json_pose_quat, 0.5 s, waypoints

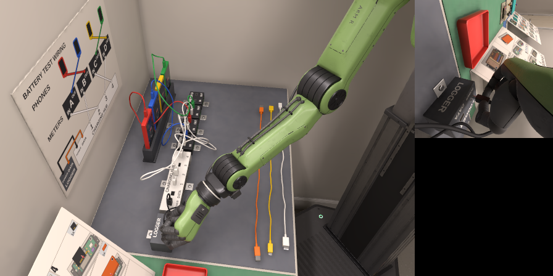R 676 -121 68, 65 -51 -56, 58 81 -7, 1, tips 17 34 106, 18 56 109, 6 45 63, -10 43 55. Base. Camera 775 288 824, -33 -60 -73, -88 48 0
{"arm": {"position": [0.676, -0.121, 0.068], "rotation": [0.435, 0.254, 0.847, -0.169], "gripper": 0.001, "thumb": [0.017, 0.034, 0.106], "index": [0.018, 0.056, 0.109], "middle": [0.006, 0.045, 0.063], "ring": [-0.010, 0.043, 0.055]}, "base": [0.000, 0.000, 0.000]}

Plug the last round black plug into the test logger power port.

{"arm": {"position": [0.687, -0.129, 0.069], "rotation": [0.434, 0.255, 0.846, -0.172], "gripper": 0.000, "thumb": [0.019, 0.043, 0.102], "index": [0.021, 0.047, 0.103], "ring": [-0.010, 0.042, 0.056]}, "base": [0.000, 0.000, -0.001]}
